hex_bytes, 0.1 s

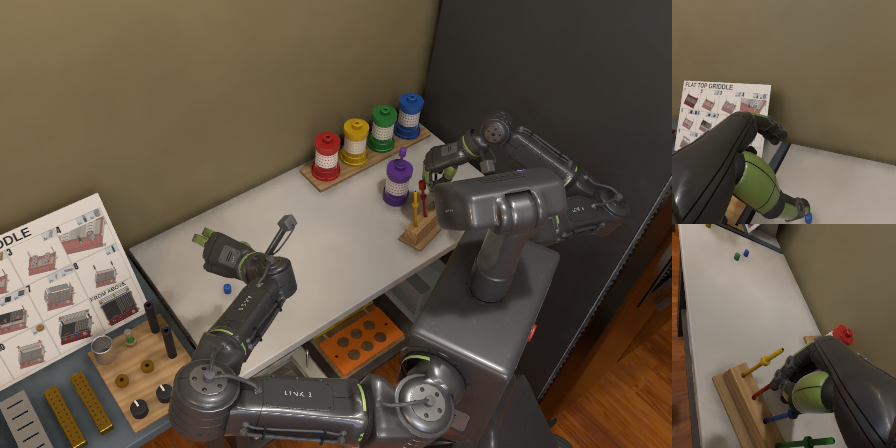R 300 1152 1130, 0 100 0, -99 0 10, 0, tips 16 55 119, 24 49 124, 5 40 119, -10 40 61, -21 39 55. L -167 1064 861, -9 76 64, 93 30 -22, 80, tips 15 1 124, 23 -94 125, 6 -94 125, -10 -40 66, -22 -39 60. Base. Camera 2148, 4 75 66, 100 -5 0

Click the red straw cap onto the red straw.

805801795800800800FFF7FD8167F07FA7F17F78008008008008008008008008007FB7FF7FD80080080028F800800800800800800800800800800800800800800800800800800
